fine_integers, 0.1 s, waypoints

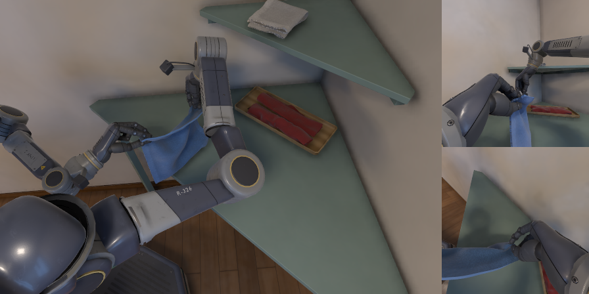R 584 -99 179, -24 -5 -97, 67 71 -21, 0, tips 15 49 122, 25 62 125, 4 40 121, -10 43 56, -22 42 51. L 408 -45 197, 68 -61 -41, -65 -25 -71, 0, tips 15 -38 126, 24 -50 126, 6 -51 126, -10 -43 56, -22 -42 51. Base. Camera 99 -464 776, 51 30 -81, 45 -89 -5
58438,-9893,17922,-11035,-27097,2087,0,1545,4943,12204,2499,6240,12517,444,4000,12096,-1050,4266,5572,-2197,4192,5101,40790,-4532,19704,-17562,18655,-16600,0,1476,-3797,12557,2405,-4963,12554,551,-5071,12598,-1011,-4269,5575,-2208,-4193,5072,0,0,0

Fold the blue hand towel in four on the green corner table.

58766,-8650,16849,-10909,-27149,2004,52,1765,6458,11462,2252,5148,12170,450,3844,12006,-1071,4291,5531,-2124,4119,5204,41132,-3151,18652,-17498,18711,-16674,58,1688,-6343,11585,2051,-3862,12104,503,-4021,12039,-1062,-4217,5600,-2144,-4125,5124,11,-70,-5
